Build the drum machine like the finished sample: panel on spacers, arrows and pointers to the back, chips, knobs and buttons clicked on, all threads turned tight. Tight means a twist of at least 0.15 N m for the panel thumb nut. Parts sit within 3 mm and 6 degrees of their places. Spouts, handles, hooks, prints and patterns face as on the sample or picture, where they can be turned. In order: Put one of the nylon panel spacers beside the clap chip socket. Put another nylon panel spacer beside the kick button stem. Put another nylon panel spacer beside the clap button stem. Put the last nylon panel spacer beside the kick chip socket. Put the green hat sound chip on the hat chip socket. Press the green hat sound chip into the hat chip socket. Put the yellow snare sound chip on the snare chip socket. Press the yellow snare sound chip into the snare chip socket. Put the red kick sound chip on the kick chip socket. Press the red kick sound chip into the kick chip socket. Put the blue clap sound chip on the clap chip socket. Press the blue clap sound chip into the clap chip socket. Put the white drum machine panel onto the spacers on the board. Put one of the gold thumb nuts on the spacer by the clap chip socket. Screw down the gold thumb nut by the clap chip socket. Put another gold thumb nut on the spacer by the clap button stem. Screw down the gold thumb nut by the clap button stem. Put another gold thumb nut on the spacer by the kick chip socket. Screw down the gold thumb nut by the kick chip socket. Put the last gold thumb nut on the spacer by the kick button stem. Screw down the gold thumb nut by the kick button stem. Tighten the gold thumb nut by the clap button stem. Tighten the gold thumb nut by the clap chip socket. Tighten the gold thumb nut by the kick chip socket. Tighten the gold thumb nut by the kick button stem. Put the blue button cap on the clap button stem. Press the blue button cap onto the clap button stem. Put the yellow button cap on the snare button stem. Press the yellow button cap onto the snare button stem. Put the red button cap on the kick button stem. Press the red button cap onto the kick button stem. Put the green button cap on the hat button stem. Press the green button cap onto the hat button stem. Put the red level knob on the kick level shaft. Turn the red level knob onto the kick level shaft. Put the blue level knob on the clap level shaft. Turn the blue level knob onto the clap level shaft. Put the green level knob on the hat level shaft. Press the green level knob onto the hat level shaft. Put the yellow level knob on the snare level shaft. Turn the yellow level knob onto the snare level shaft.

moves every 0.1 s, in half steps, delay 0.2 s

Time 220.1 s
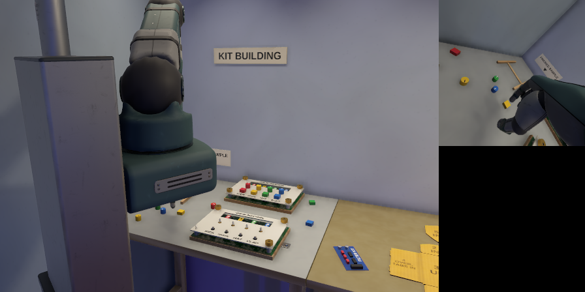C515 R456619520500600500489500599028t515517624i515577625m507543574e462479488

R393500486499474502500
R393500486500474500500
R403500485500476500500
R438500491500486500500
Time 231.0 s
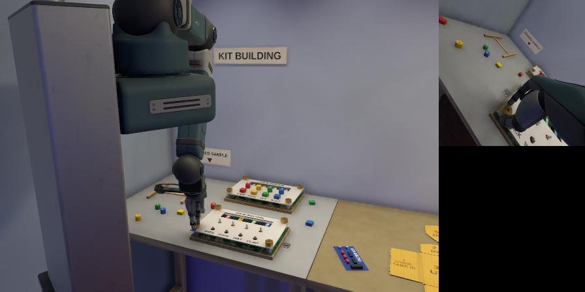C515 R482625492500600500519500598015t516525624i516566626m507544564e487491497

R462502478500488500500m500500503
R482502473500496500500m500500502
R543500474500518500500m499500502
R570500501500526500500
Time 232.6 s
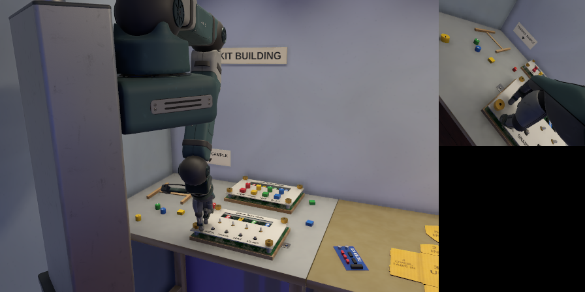C515 R487626495500600500523500597015t515526624i515568626m506543574e491490496

R450498460502486501500t513508501
R501500442502506501500t508509500
R561502455502524501500t502503500
R577502495500528500500t499500500
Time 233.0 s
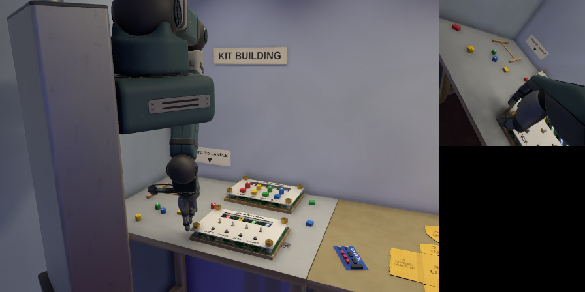C515 R480625489500600501516499599015t517527625i516570626m506543574e483492497

R553502535
R501498557500494500500
R440498543500476500500
R424500503500474500500
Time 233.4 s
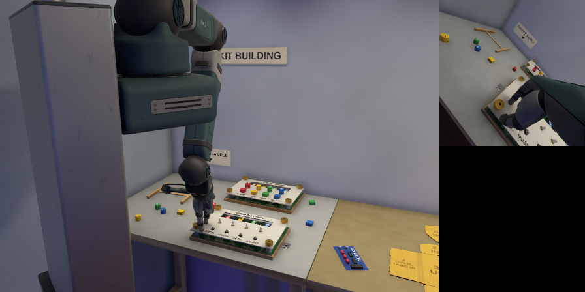C515 R487625495500600500523500597015t515526625i515568625m506543574e491490496

R449500461t513507500
R501500442500504500500t508509499
R561500455500524500500t502503499
R577500495500528500500t499500500
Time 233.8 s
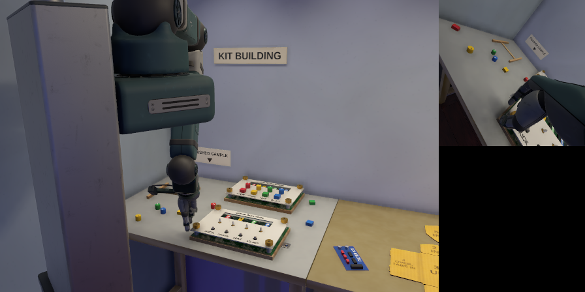C515 R478625489500600500514500599015t516526624i515567625m506543574e483493497

R553502535
R501500557500496500500
R439500545500478500500
R424500503500474500500
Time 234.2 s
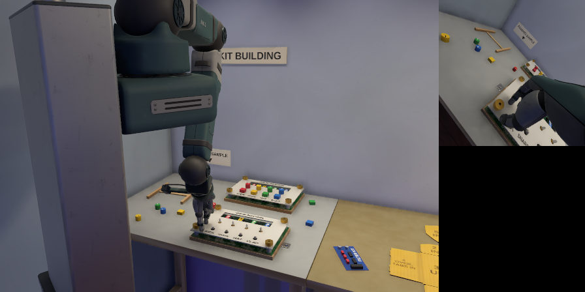C515 R485626495500600500521500598017t509524624i515568625m506543574e491490496

R450498460501484498500t513507500
R501500442500504500500t507509499
R560502457502526501500t502503500
R577502495500528500500t499500500
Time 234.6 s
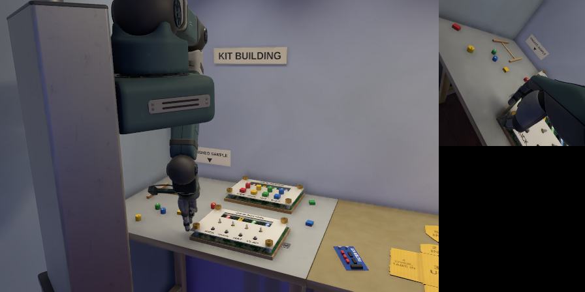C515 R478626489500600500513500599015t516526624i515567625m506543574e483493497

R553502535497514500500
R501498557500496500500
R440498543500478500500
R424500503500474500500
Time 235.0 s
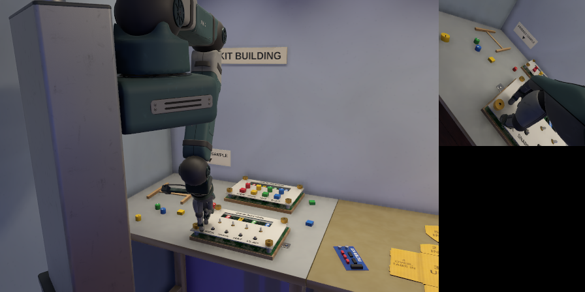C515 R487626495500600500523500597015t515526624i515568625m506543574e491490496

R450500460501484498500t513507501
R501500442500504500500t508509500
R560500457502526501500t502503500
R575500494502528501500
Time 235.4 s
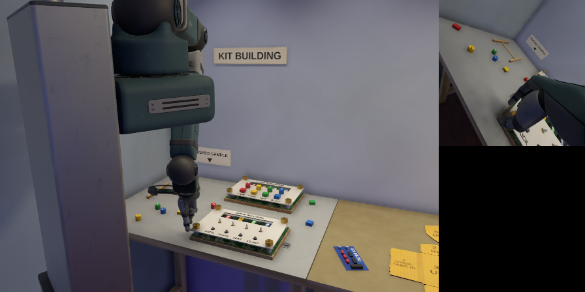C515 R478626489500600500513500599015t516526625i515567625m506543574e483493497

R553502535497514500500t499499500
R501500557498494499500t499499500
R442500545500476500500
R424500503500476500500
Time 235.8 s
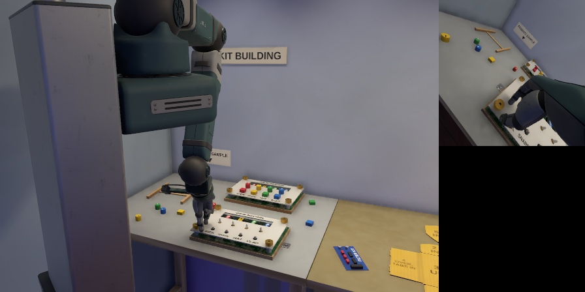C515 R487626495500600500523500597014t515526625i515568625m506543574e491490496

R449498461502486501500t512507500
R501500442500504500500t507508499
R561502455500524500500t502503500
R577502495500528500500t500501500
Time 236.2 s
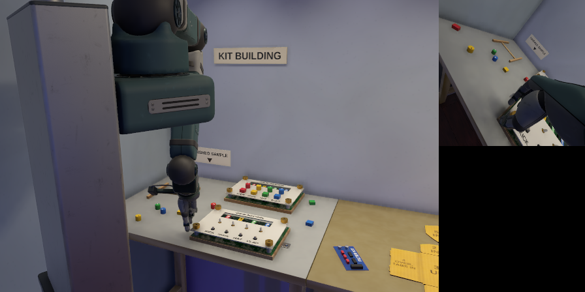C515 R480626488500600500516500599016t516526624i517571626m506543574e483493497

R553502535t499500500
R501498557500496500500
R439498545500478500500
R423500505500474500500
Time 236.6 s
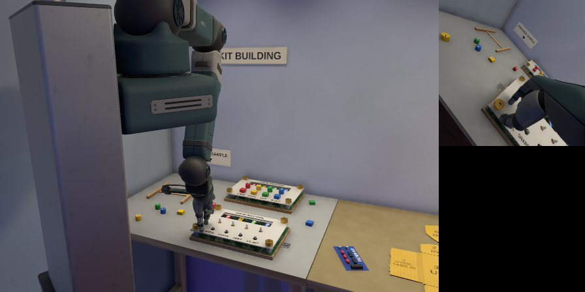C515 R485626495500600500521500598016t509524624i515568625m506543574e491490496

R450500460503484500500t514507500
R501500442500504500500t508509499
R561500455500526500500t502502500
R577500495500528500500t499500500
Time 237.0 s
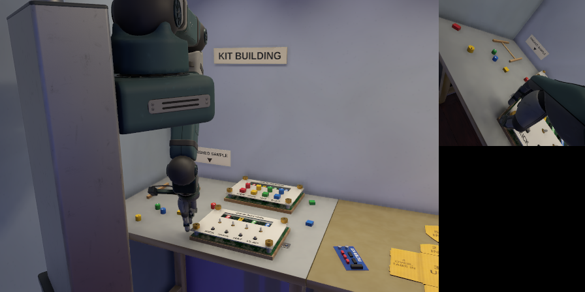C515 R478626489500600500514500599014t516526624i515567625m506543574e483493497

R553502535
R501500557500496500500
R440500543500478500500
R424500503500474500500
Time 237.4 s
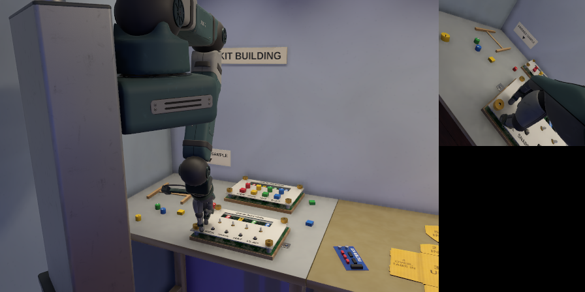C515 R487626495500600500523500597014t515526624i515568625m506543574e491491496

R449498461501484498500t513507501
R501500442500504500500t508508500
R561500455502526501500t502502500
R575500494502528501500t499500500
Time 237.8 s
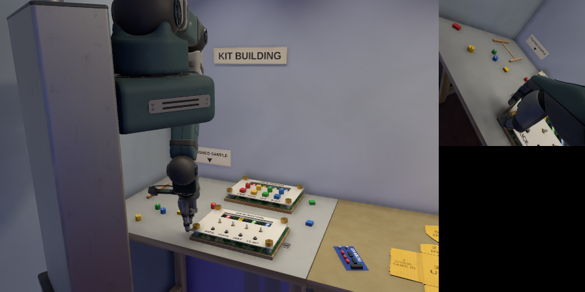C515 R480626488500600500516500599016t516526625i516571626m506543574e483493497

R553502535497514500500
R501500557498494499500
R439500545500478500500
R424500503500476500500
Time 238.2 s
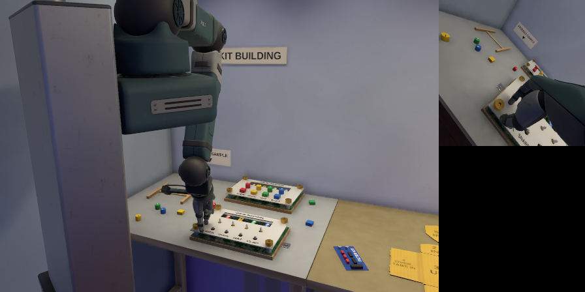C515 R487626494500600500523500597015t515526625i515568625m506543574e491491496

R448498459500486500500t516505501
R500498444500504500500t514510500
R560500457502524501500t503503500
R578502494502528501500t499501500
